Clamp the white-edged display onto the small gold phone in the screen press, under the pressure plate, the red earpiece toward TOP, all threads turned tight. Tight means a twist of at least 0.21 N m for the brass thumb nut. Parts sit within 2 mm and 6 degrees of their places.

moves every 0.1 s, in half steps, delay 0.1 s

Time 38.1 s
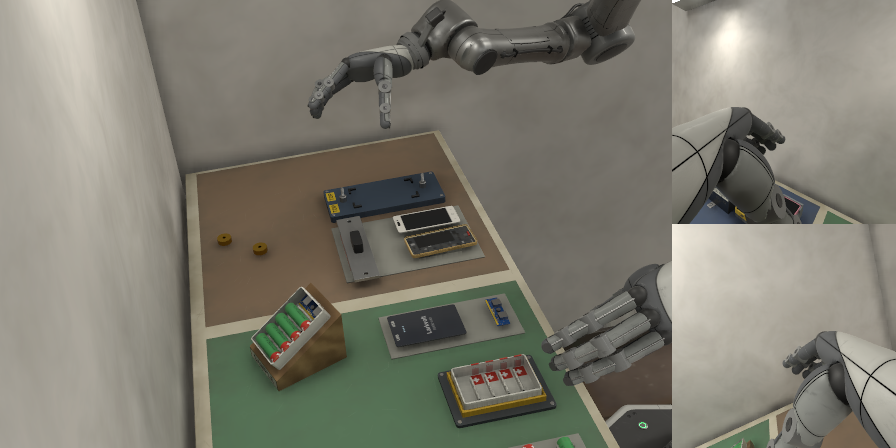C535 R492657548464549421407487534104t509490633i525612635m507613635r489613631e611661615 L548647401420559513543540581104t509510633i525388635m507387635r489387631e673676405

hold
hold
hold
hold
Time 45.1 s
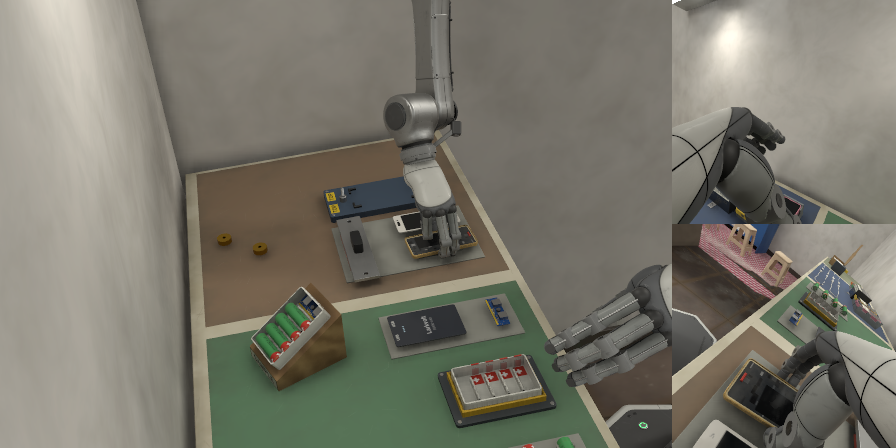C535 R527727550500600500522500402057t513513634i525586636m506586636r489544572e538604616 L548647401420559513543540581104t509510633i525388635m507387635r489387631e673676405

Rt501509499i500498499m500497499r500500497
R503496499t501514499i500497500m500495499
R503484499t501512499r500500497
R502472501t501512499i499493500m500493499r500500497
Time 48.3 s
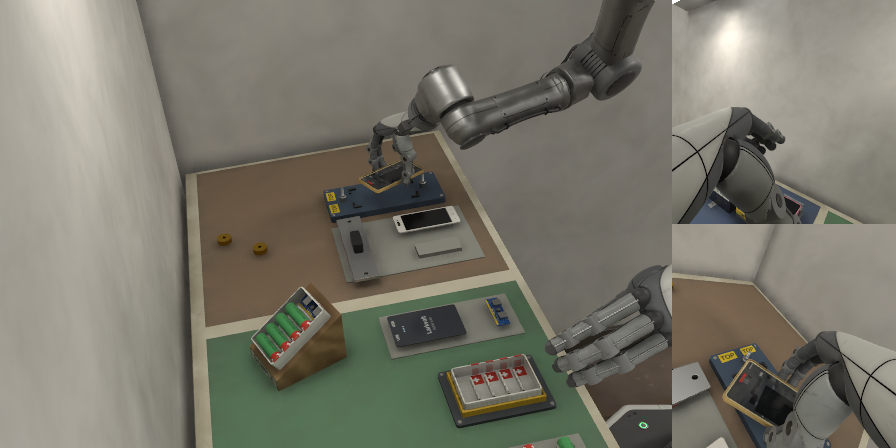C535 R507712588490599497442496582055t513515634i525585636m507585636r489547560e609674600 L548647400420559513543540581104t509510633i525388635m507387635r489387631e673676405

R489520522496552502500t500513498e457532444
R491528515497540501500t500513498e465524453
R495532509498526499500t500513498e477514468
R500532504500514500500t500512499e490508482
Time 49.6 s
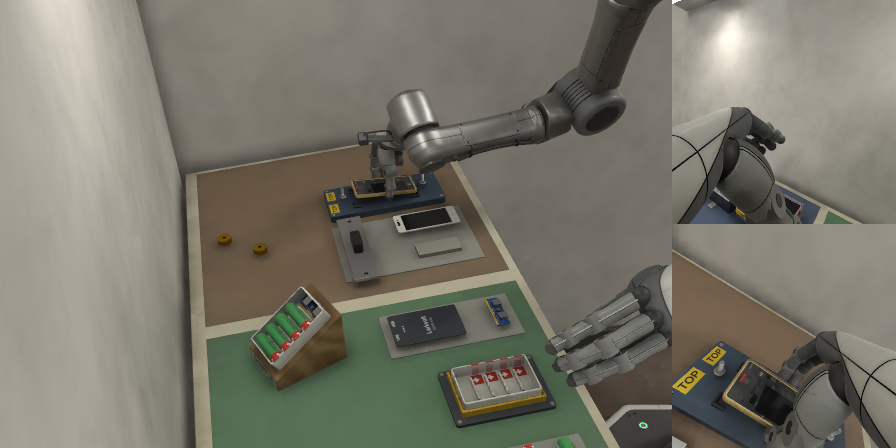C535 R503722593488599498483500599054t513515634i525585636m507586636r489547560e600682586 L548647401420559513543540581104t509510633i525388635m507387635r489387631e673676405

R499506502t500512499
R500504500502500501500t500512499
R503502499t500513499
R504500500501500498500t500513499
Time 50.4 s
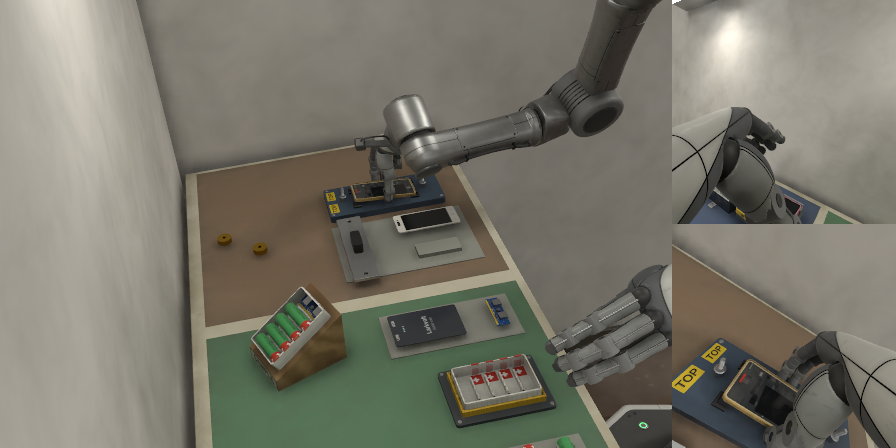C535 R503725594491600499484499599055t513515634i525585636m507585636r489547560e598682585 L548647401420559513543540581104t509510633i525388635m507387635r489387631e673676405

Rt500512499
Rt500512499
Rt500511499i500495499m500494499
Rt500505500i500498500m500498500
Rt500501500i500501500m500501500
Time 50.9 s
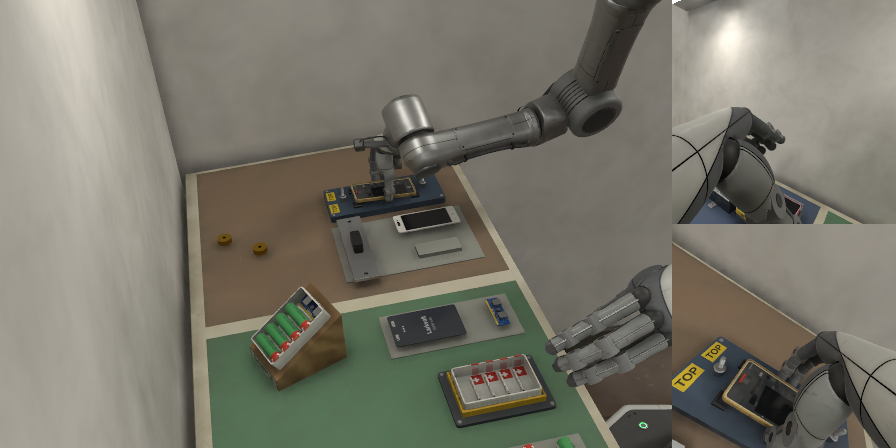C535 R503725594492600499484499599055t513514634i526585635m507585635r489547560e598682585 L548647401420559513543540581104t509510633i525388635m507387635r489387631e673676405

Rt500499500
Ri500501500m500501500
Ri500501500m500502500
Rt500499500i500502500m500503500
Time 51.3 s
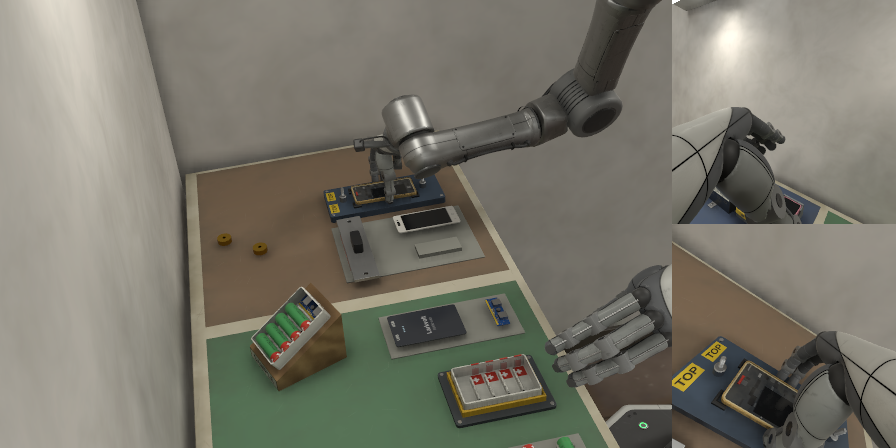C535 R503725594492600499484499599058t512513634i526587636m507586635r489547560e598682585 L548647400420559513543540581104t509510633i525388635m507387635r489387631e673676405

Rt500498500i500503500m500504500
Rm500504501
Rm500504501
hold
hold
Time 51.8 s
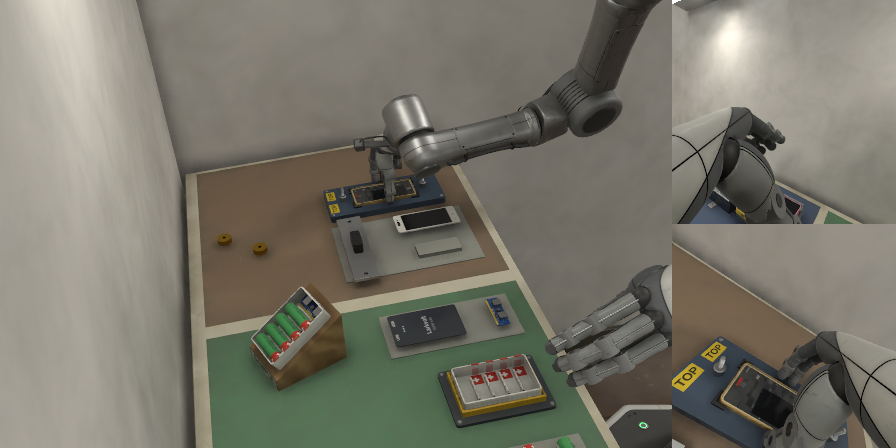C535 R503725594492600499484499599062t512511634i526589636m507590636r489547560e598682585 L548647400420559513543540581104t509510633i525388635m507387635r489387631e673676405

R502484501
R503464499500498500500
R505446496501488503500m500500499r500498504
R510438492502476504500i500501500m500499499r500499505e516484535
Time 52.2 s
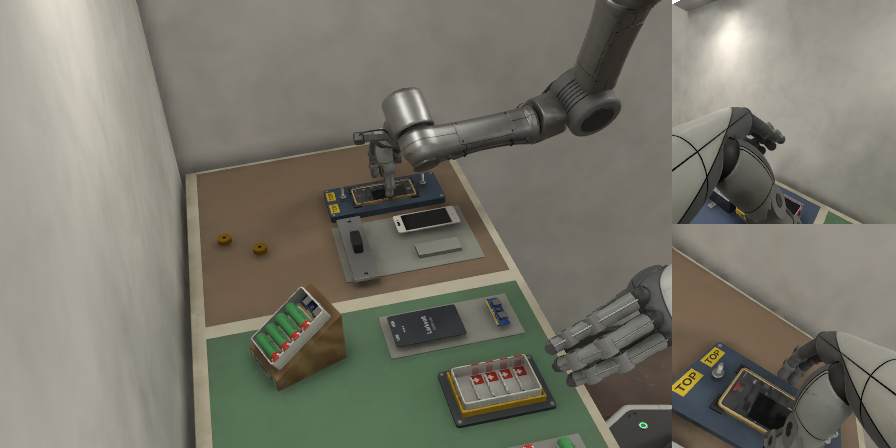C535 R503720594491600499482499598064t512511634i526589636m507592636r489547560e598682586 L548647401420559513543540581104t509510633i525388635m507387635r489387631e673676405

R517444487507458504500r500499506e537472555
R522458483509442505500r500499506e557462567
R524472479510430506500r500499505e567452575
R525480478512426507500r500498504e568442581
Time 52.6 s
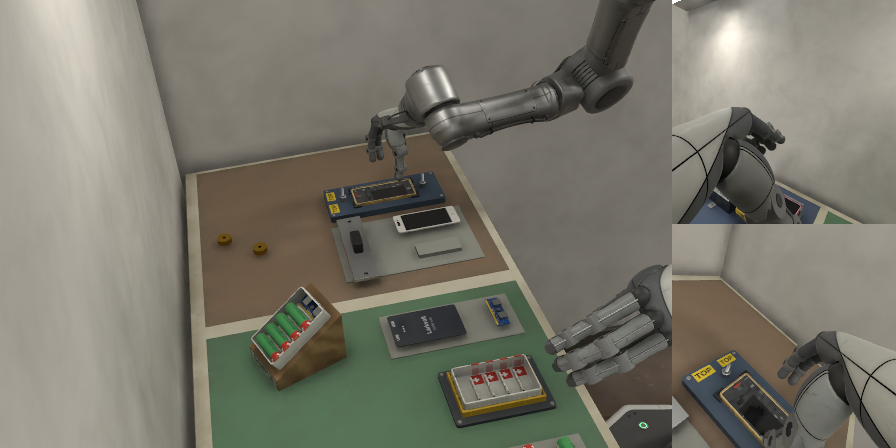C535 R506709591488599501450493586064t512511634i526590636m507591635r489545568e605676596 L548647401420559513543540581104t509510633i525388635m507387635r489387631e673676405

R526486476512426507500e564432580
R524490475512424507500e555424580
R524492475515424507500r500500501e545418576
R526494476515424507500e531414572
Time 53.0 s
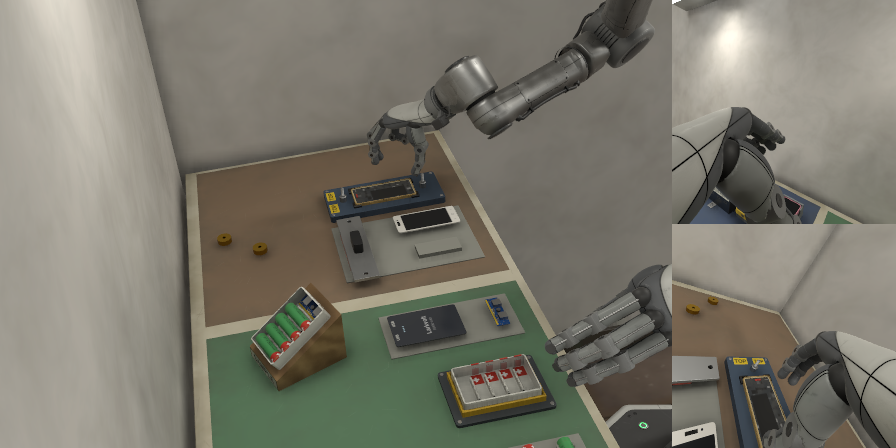C535 R510707586482598504413483546064t512511634i526590636m507591635r489543571e618662613 L548647401420559513543540581104t509510633i525388635m507387635r489387631e673676405

R525494478517424506500e520412568
R527496479517426506500e507412562
R525498478519426504500
R525500478520426502500
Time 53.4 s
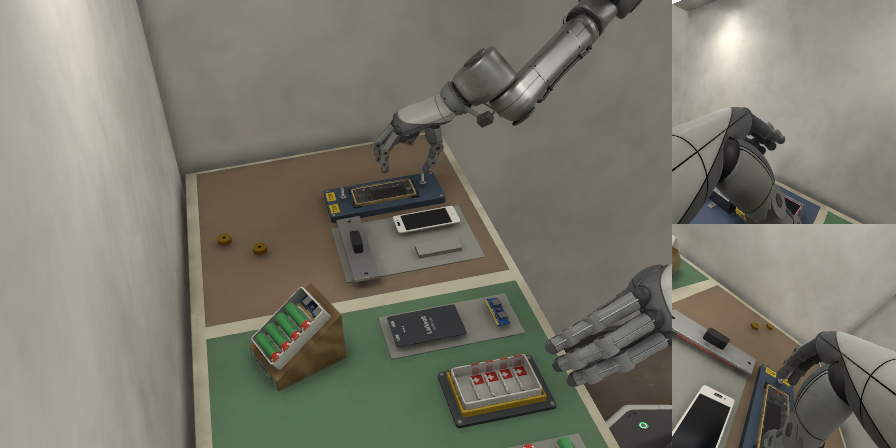C535 R515706581476597506403477492064t512511634i526590636m507591635r489543571e622644627 L548647401420559513543540581104t509510633i525388635m507387635r489387631e673676405

R525500478521426503500
R525500478522426502500
R525500478523426500500
R525500478525428501500
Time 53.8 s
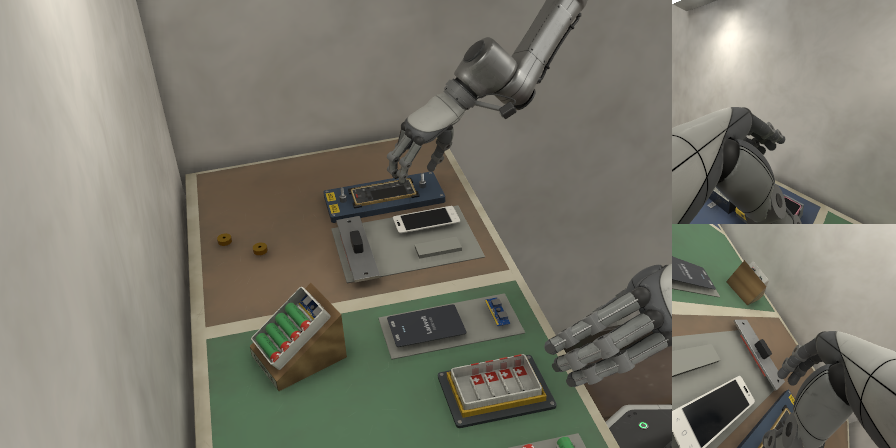C535 R520706576470595508423481439064t512511634i526590636m507591635r489543571e615627637 L548647401420559513543540581104t509510633i525388635m507387635r489387631e673676405

R525502478525428501500
R525504478528428500500
R525504478529428499500
R525508478529430499500
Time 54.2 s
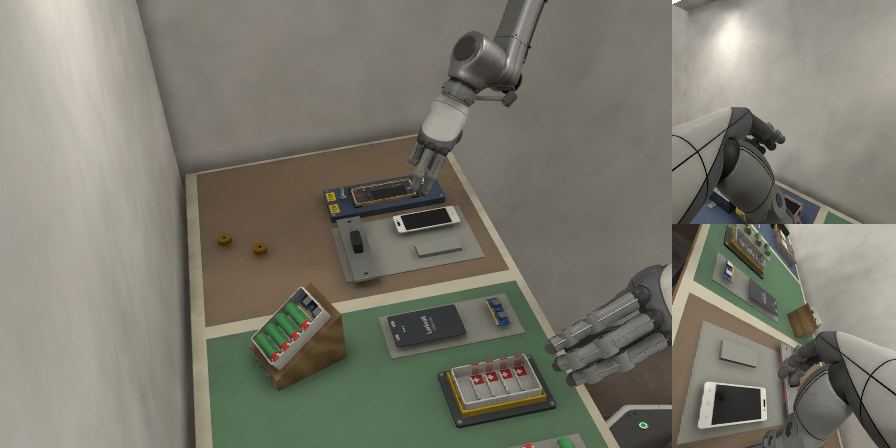C535 R525707571464593510465497406064t512511634i526590636m507591635r489543571e598611642 L548647401420559513543540581104t509510633i525388635m507387635r489387631e673676405

R522514478529436499500
R518520483526444499500
R511526490517462499500
R507530497510480499500
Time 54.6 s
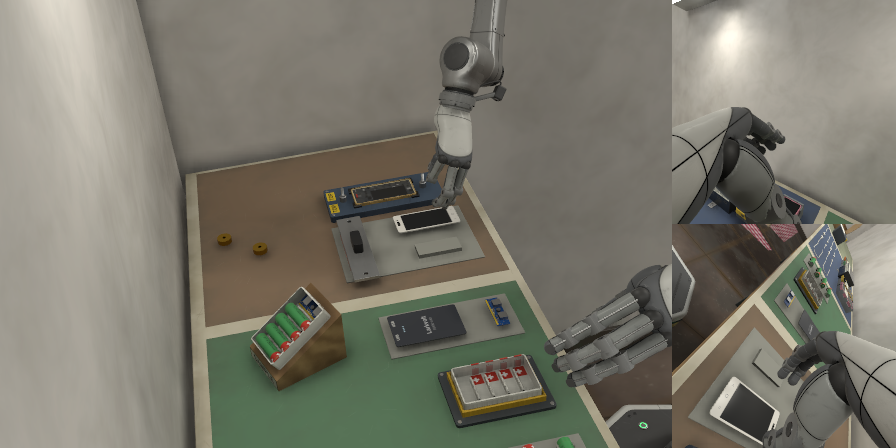C535 R528710567460591512508516402064t512511634i526590636m507591635r489543571e574598638 L548647400420559513543540581104t509510633i525388635m507387635r489387631e673676405

R505520499
R504506500501498498500
hold
hold
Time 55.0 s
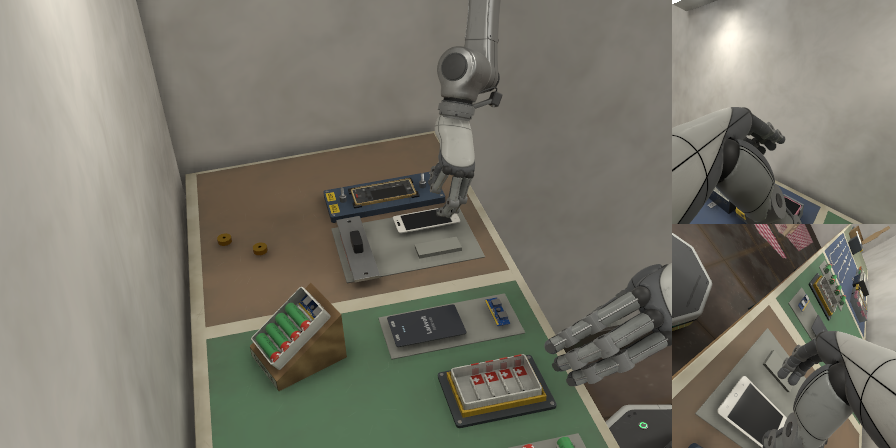C535 R529714567460591512513519403064t512511634i526590636m507591635r489543571e568599636 L548647401420559513543540581104t509510633i525388635m507387635r489387631e673676405

R496502500499500495500
R492504502497500486500
R487508506493500477500
R481512507492500472500
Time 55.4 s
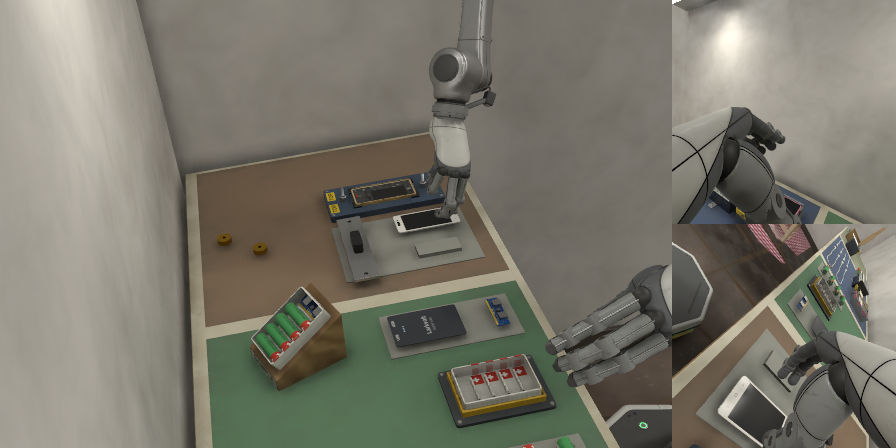C535 R528715567466594510515516402064t512511634i526590636m507591635r489543571e566598635 L548647401420559513543540581104t509510633i525388635m507387635r489387631e673676405

R479516508491500469500
R478518505491502469500e461520476
R481522505492502472500e469530479 Le500500500
R487528506494500475500
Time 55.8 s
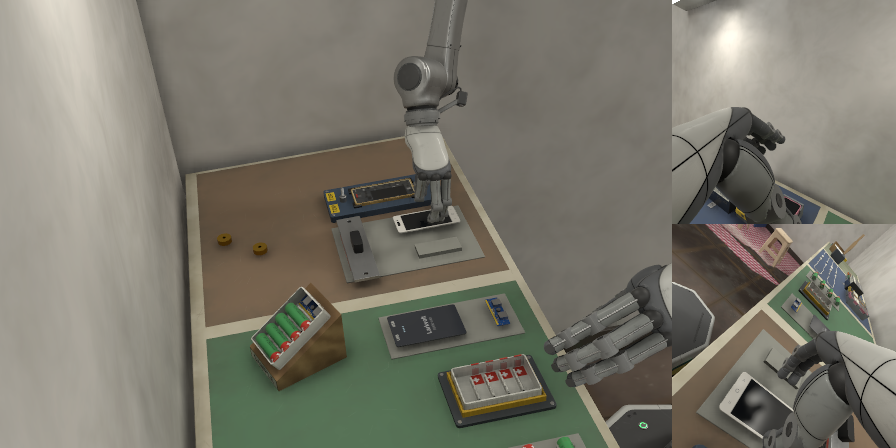C535 R524720568488599503517505402064t512511634i526590636m507591635r489543571e557599631 L548647401420559513543540581104t509510633i525388635m507387635r489387631e673676405

R491528504494500482500
R493524503497500489500
R499522502
R503516499
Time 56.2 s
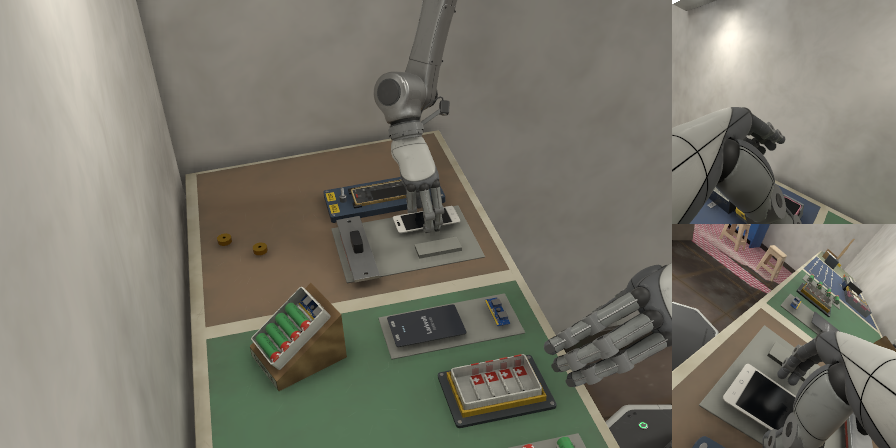C535 R522726569500600500517500401064t512511634i526590636m507591635r489543571e553607627 L548647401420559513543540581104t509510633i525388635m507387635r489387631e673676405

R504508500
hold
hold
R502500501500500500500m499499500
hold
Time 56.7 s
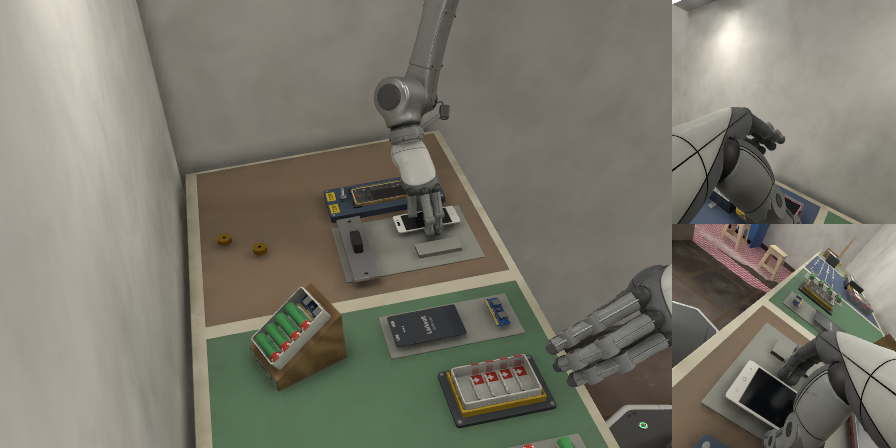C535 R522728569500600500517500401064t512511634i526590636m507591635r489543571e553609627 L548647401420559513543540581104t509510633i525388635m507387635r489387631e673676405

hold
Rt500502500i500499500m500498501
Rt501505500i500495500m500495500
hold
Rt501505500i500495500m500495500
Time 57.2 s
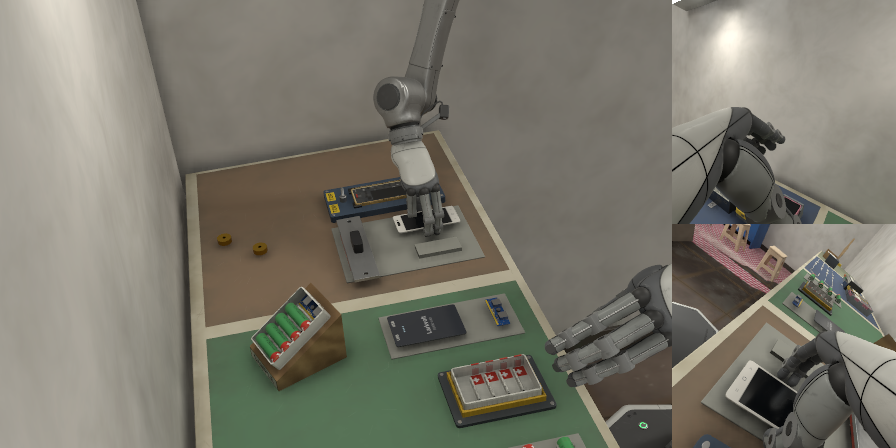C535 R522728569500600500517500401058t513514634i526588636m507588635r489543571e553609627 L548647401420559513543540581104t509510633i525388635m507387635r489387631e673676405

Rt501504500i500495500m500495500
Rt501504500m500495500
Rt500499500i500495500m501500500
Rt500503500i500499500m500499500
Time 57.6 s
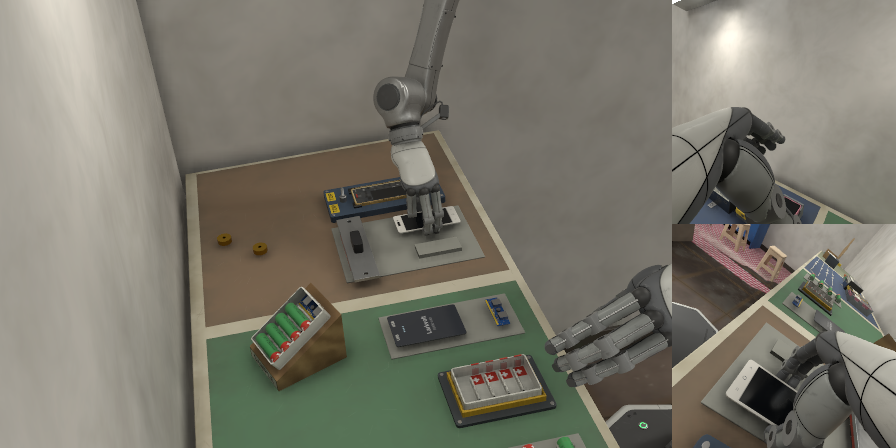C535 R522728569500600500517500401053t513516634i526585636m507585635r489543571e553609627 L548647401420559513543540581104t509510633i525388635m507387635r489387631e673676405

Rt500508499i499497499m500498499r500500498
Rt501510499m500496499r500500497
R503498499t501510499i499496499m500495499r500500497
R503488499t500509500i500495500r500500497
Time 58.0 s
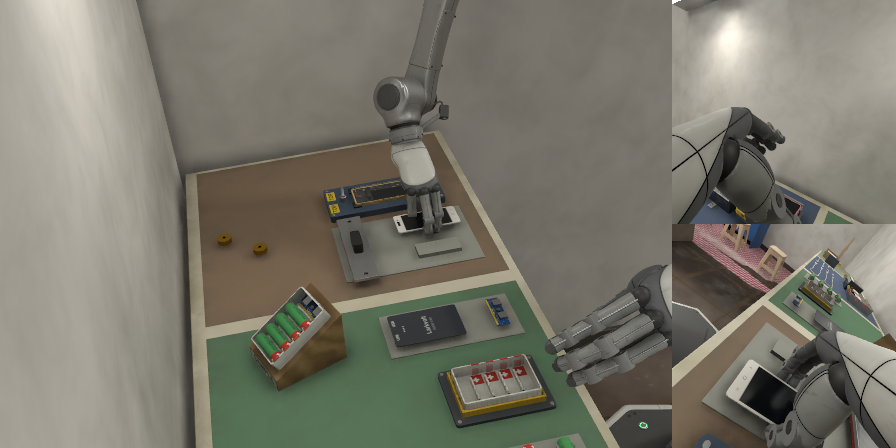C535 R522728569500600500517500401052t513517634i525585635m507585635r489543569e553609627 L548647401420559513543540581104t509510633i525388635m507387635r489387631e673676405

R503474499t500509499r500500497
R502460501t500509499r500500497
R499450506
R486446520500500504500t500509499r500501497
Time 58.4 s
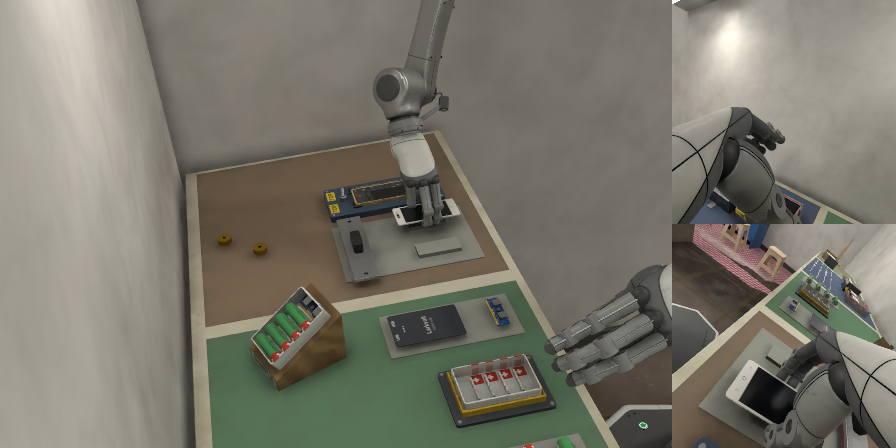C535 R522722569500600500517500401051t513517634i526584636m507585635r489543566e553605627 L548647401420559513543540581104t509510633i525388635m507387635r489387631e673676405

R475450534499500506500
R462464554498500508500
R451478569498500511500t500509499r500501497
R446494575497500512500
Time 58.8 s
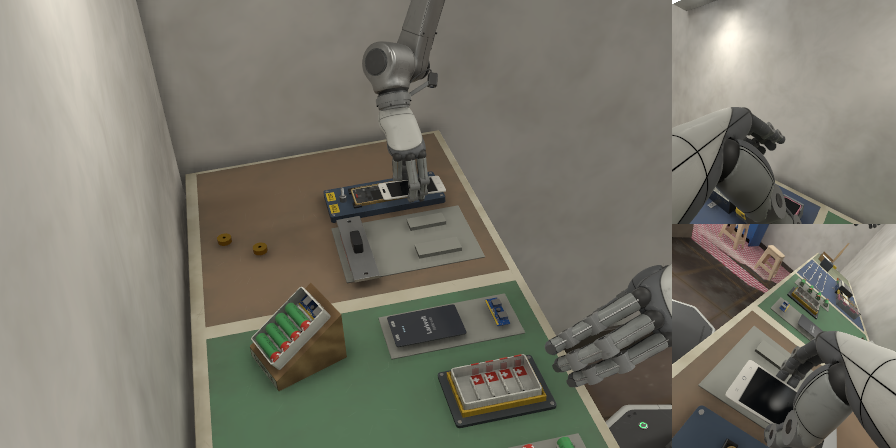C535 R515713578495600499517500401051t513517634i526584636m507585635r489544563e554595629 L548647400420559513543540581104t509510633i525388635m507387635r489387631e673676405

R448506571498500511500
R459522557499500509500t500509499r500502499
R472532539500500507500
R487534518
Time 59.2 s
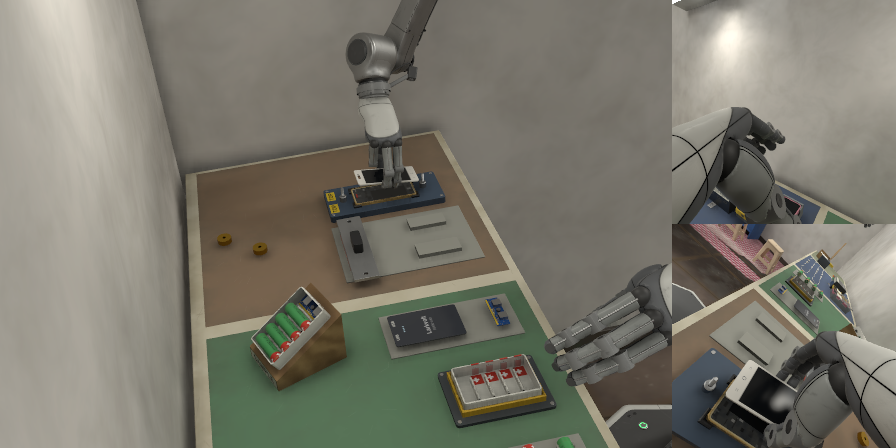C535 R504716591489599497517499401051t513517634i526584636m507585635r489546560e556600630 L548647401420559513543540581104t509510633i525388635m507387635r489387631e673676405

R497530505
R503516499
R503504499
R504498500
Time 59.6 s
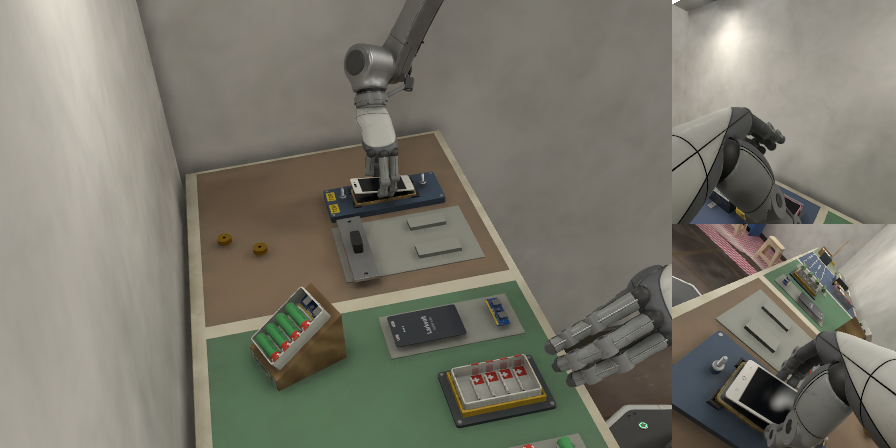C535 R502721593488599497517500402051t513517634i526584636m507585635r489547560e556607629 L548647401420559513543540581104t509510633i525388635m507387635r489387631e673676405

hold
hold
R502500501
R501502503
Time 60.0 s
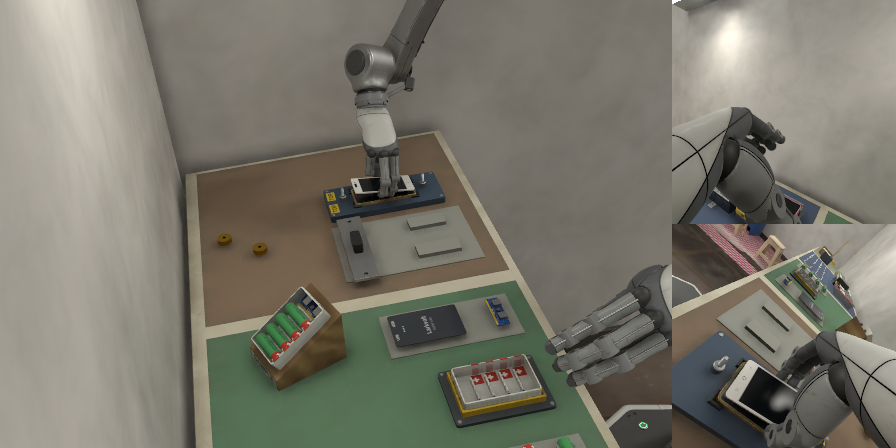C535 R503721593487599498517500401051t513517634i526584636m507585635r489547560e556607629 L548647401420559513543540581104t509510633i525388635m507387635r489387631e673676405

R503504502500502500500
R503506502
R504506500
R503502499
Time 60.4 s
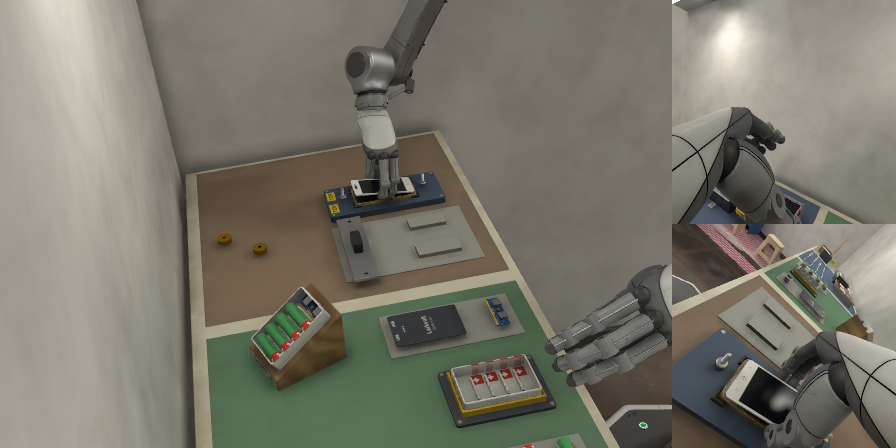C535 R502723593488599498516500401051t513517634i526584636m507585635r489547560e556608629 L548647401420559513543540581104t509510633i525388635m507387635r489387631e673676405

R503500499500500500500
R503500499500500496500
R503502499501500494500
R502502501501500494500
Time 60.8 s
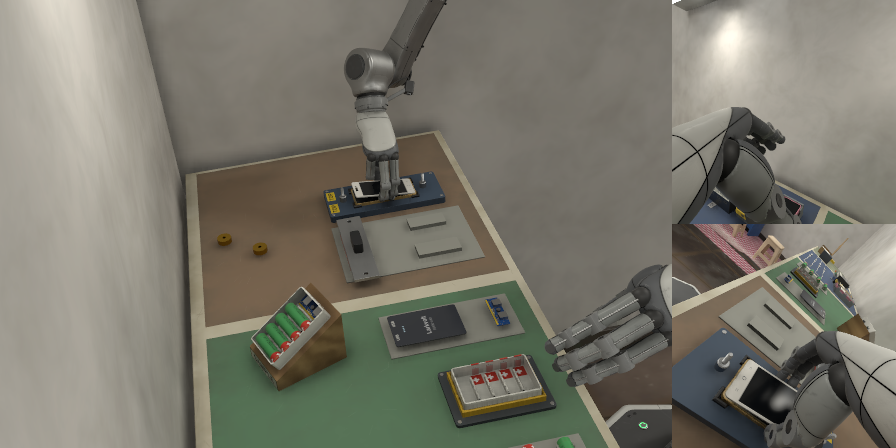C535 R503724593490599498516499401051t513517634i526584636m507585635r489547560e556609629 L548647401420559513543540581104t509510633i525388635m507387635r489387631e673676405

hold
R504498500
hold
hold
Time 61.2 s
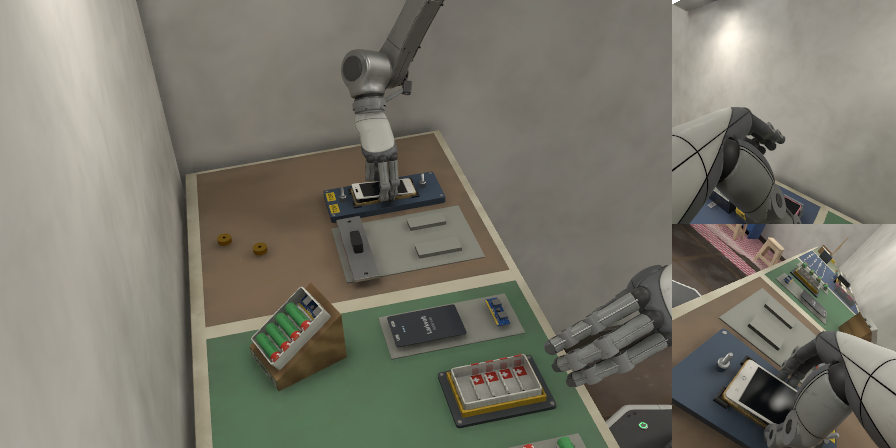C535 R503724593492600498516499401051t513517634i526584636m507585635r489547560e555610628 L548647401420559513543540581104t509510633i525388635m507387635r489387631e673676405

Rt500507500i500497500m500497500
Rt500502500i500499500m500499500
Rt500499500i500501500m500501500
hold
Rt500499500i500501500m500501500
Rt500499500i500501500m500501500
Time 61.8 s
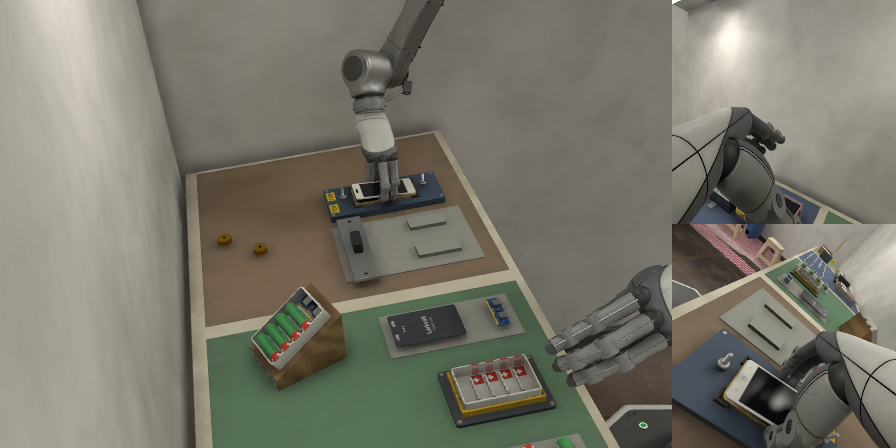C535 R503724593492600498516499401054t513515634i526586636m507586635r489547560e555610628 L548647401420559513543540581104t509510633i525388635m507387635r489387631e673676405

Rt500497500i500503500m500503500
hold
Rr500499502
Rr500497506
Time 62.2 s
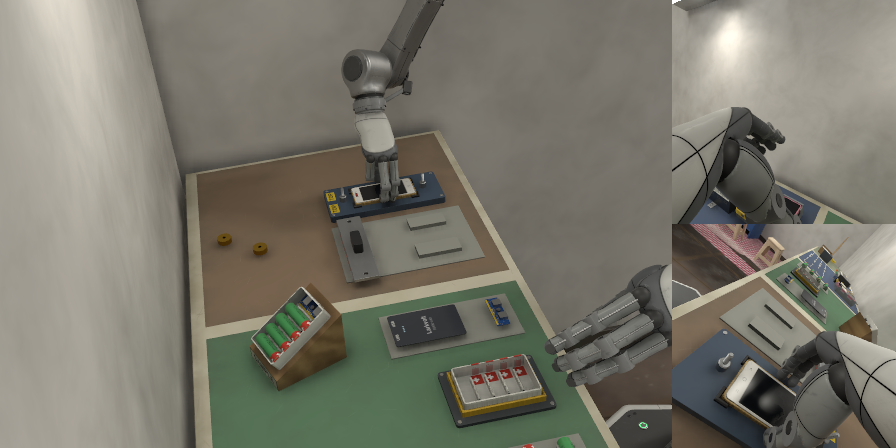C535 R503724593492600498516500401059t512513634i526588636m507588635r489547560e555610628 L548647401420559513543540581104t509510633i525388635m507387635r489387631e673676405

Rr500497507
Rr500498507
Rr500499505
Rr500500504
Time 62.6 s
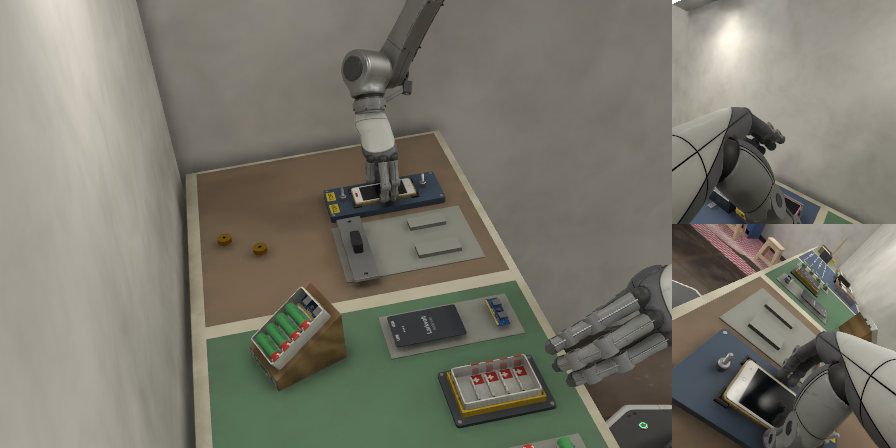C535 R503724593492600498516499401060t512512634i526589636m507589635r489544567e555610628 L548647401420559513543540581104t509510633i525388635m507387635r489387631e673676405

Rr500500502
R503494499
R503482499
R503466499
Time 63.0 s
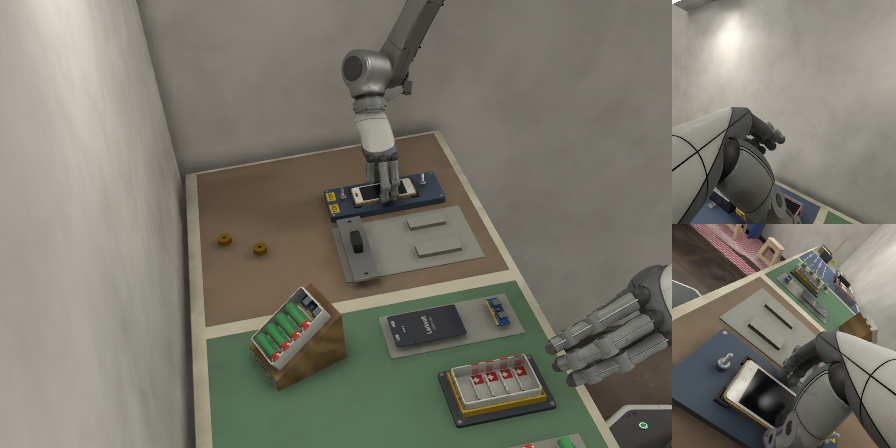C535 R503724593492600498516499401060t512512634i526589636m507589635r489544571e555610628 L548647401420559513543540581104t509510633i525388635m507387635r489387631e673676405

R501446494502494501500
R499434486504486500500t500502500i500498500m500498500
R496438465510472499500t501505500i500495500m500495500
R492448448515458498500t501508500i500491500m500492500
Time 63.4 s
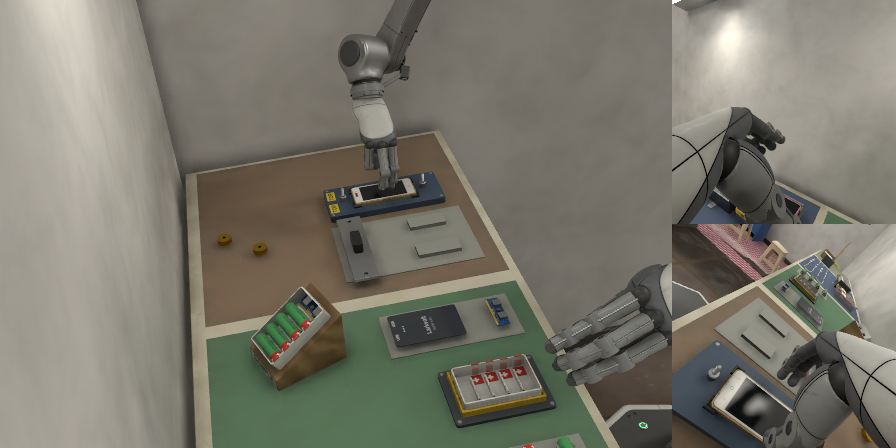C535 R503714592491600500521501402060t512512634i526588636m507589635r489544571e553599628 L548647401420559513543540581104t509510633i525388635m507387635r489387631e673676405

R489462437518448497500t502510500i500490500m500490500
R486474433519444495500t502509500i500494500m500495500
R486482431521442492500t501503500i500495500m500495500
R488488432522442490500t501503500m500497500
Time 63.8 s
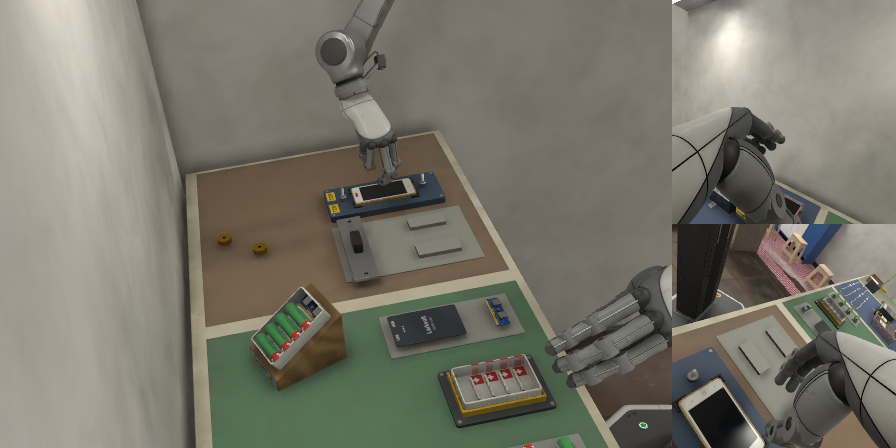C535 R500706580491599509554512417039t514523634i526578636m507579635r489544571e542593620 L548647400420559513543540581104t509510633i525388635m507387635r489387631e673676405

R486492431523442488500t500502499i499497499
R485494428523442488500t500501500i500499500
R486496426523442486500t500501500i500499500
R486498426524444484500t500504500i500498500m500498500r500500499
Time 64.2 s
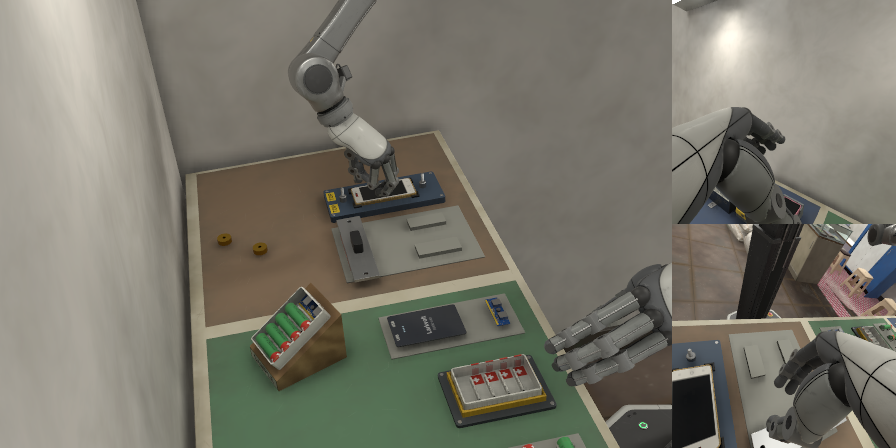C535 R497704566492597521584518449033t515526634i525575635m507576635r489544571e530603609 L548647401420559513543540581104t509510633i525388635m507387635r489387631e673676405

R486500426523444481500t500501500i499500500m500499500r500500501
R485500428523444481500i500501500m499500500
R488502432521448480500m500501500r500500501
R491506441520456482500
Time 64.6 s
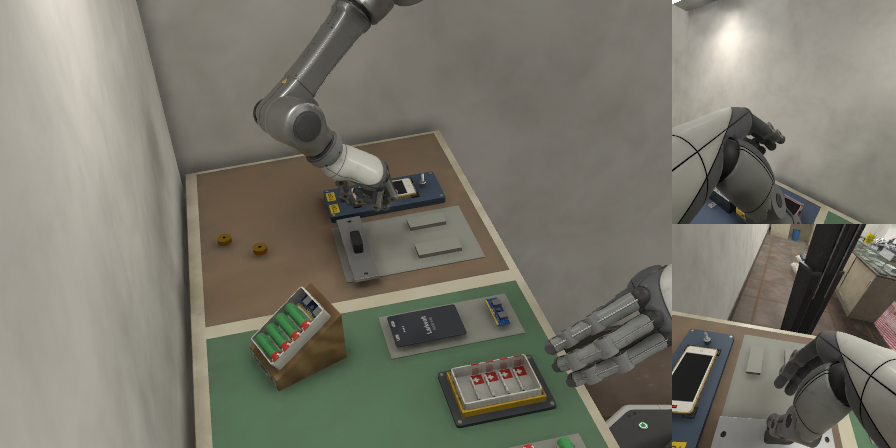C535 R493705552492594533599511491031t515527634i525574635m507575635r489544571e519614589 L548647401420559513543540581104t509510633i525388635m507387635r489387631e673676405

R495512455514468488500
R499514471510480492500
R501510487
hold
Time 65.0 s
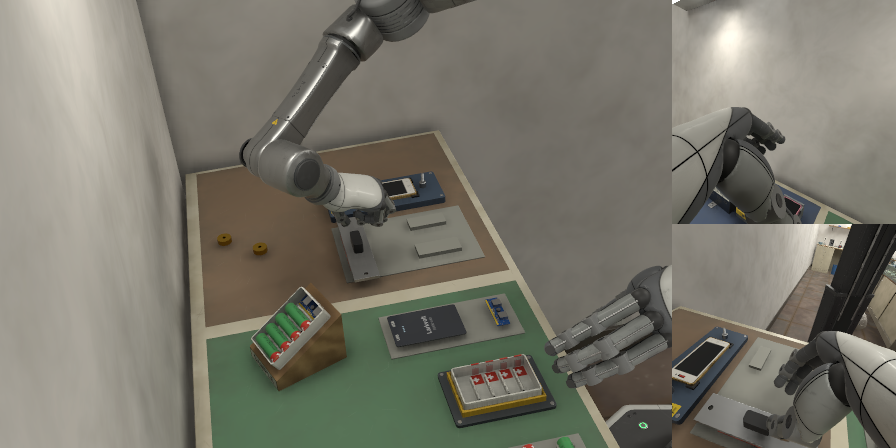C535 R491707543493591541599501516033t515526634i526575635m507575635r489544572e513621572 L548647400420559513543540581104t509510633i525388635m507387635r489387631e673676405

hold
hold
R500506507
R499518518
